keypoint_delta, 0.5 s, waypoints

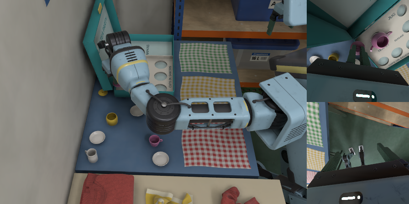R 547 782 1117, 0 100 0, 90 0 43, 110. L -138 845 866, -10 98 15, 81 0 58, 13. Base. Camera 948, 0 75 66, 100 0 0

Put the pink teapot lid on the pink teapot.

L542506567499501497505500505 B500500500
